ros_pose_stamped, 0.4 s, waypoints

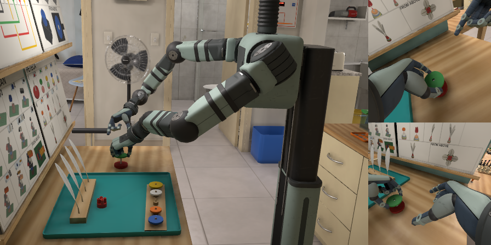R 569 -222 903, -15 69 -71, 98 21 -1, 52, tips 13 -5 105, 13 84 105, 5 37 62, -8 34 55. L 544 -103 851, 7 -44 -90, -99 -15 -1, 27, tips 13 -12 105, 13 -66 105, 6 -38 53, -8 -37 46. Base. Camera 325 1257 1364, -1 -96 -27, -100 0 4
right_pose: {position: {x: 0.5687, y: -0.2221, z: 0.9032}, orientation: {x: -0.583, y: -0.718, z: -0.236, w: 0.299}}
right_gripper: {position: 0.0522}
right_thumb: {thumb_x: 0.0126, thumb_y: -0.0045, thumb_z: 0.1047}
right_index: {index_x: 0.0125, index_y: 0.0836, index_z: 0.1052}
right_middle: {middle_x: 0.0055, middle_y: 0.0369, middle_z: 0.0619}
right_ring: {ring_x: -0.0081, ring_y: 0.0338, ring_z: 0.0550}
left_pose: {position: {x: 0.5438, y: -0.1027, z: 0.8510}, orientation: {x: 0.737, y: -0.637, z: 0.174, w: 0.145}}
left_gripper: {position: 0.0270}
left_thumb: {thumb_x: 0.0126, thumb_y: -0.0122, thumb_z: 0.1045}
left_index: {index_x: 0.0129, index_y: -0.0661, index_z: 0.1054}
left_middle: {middle_x: 0.0055, middle_y: -0.0377, middle_z: 0.0532}
left_ring: {ring_x: -0.0084, ring_y: -0.0365, ring_z: 0.0464}
base: {forward: 0.0000, left: 0.0000, turn_left: 0.000}

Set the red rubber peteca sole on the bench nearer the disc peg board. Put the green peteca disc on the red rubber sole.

right_gripper: {position: 0.0524}
right_thumb: {thumb_x: 0.0127, thumb_y: -0.0052, thumb_z: 0.1047}
right_index: {index_x: 0.0126, index_y: 0.0836, index_z: 0.1052}
right_middle: {middle_x: 0.0055, middle_y: 0.0370, middle_z: 0.0616}
right_ring: {ring_x: -0.0081, ring_y: 0.0336, ring_z: 0.0547}
left_pose: {position: {x: 0.5435, y: -0.1031, z: 0.8474}, orientation: {x: 0.739, y: -0.634, z: 0.176, w: 0.145}}
left_gripper: {position: 0.0119}
left_thumb: {thumb_x: 0.0145, thumb_y: -0.0248, thumb_z: 0.1025}
left_index: {index_x: 0.0139, index_y: -0.0544, index_z: 0.1032}
left_middle: {middle_x: 0.0055, middle_y: -0.0372, middle_z: 0.0534}
left_ring: {ring_x: -0.0084, ring_y: -0.0366, ring_z: 0.0463}
base: {forward: -0.0001, left: -0.0003, turn_left: 0.000}
